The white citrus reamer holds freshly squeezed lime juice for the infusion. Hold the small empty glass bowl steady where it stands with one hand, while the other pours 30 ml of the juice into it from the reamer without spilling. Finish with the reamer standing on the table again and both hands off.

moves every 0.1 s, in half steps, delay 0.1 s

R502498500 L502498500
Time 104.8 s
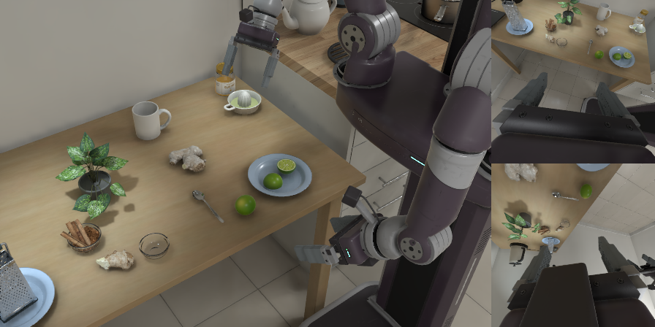C541 R502687538470580449591508459094e538577550 L535697420441561553570506571094e581595398

R502502500 L502502500
R502510498e500512500 L502512498e500514500
R502522498e502526498 L502524498e502526500
R502534498e502536498 L502534500e502536500
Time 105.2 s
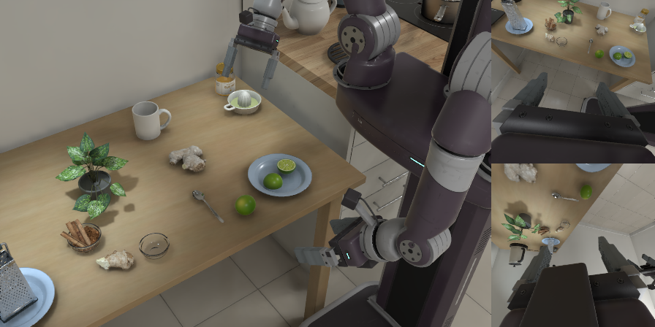C541 R502689538470580449591508459094e538578550 L535699420441561553570506571094e581596398

R502544500e497544504 L502544500e498544498
R502550500e495548507 L502550500e495550495
R502548500e495546505 L502548500e497548495
R502540498e500540500 L502540500e500540500
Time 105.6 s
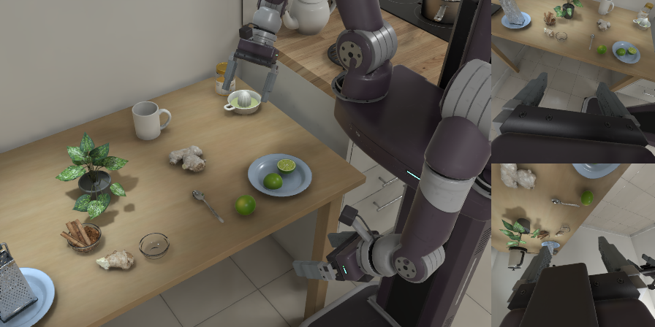C541 R502699538470580449591508459094e537587550 L535709420441561554570506571094e580605398

R504536499e502538498 L502536498e502538500
R504538499e500540500 L504538499e502540500
R502540500e500542500 L502540498e500542500
R502540500e500542498 L502540500e500542500
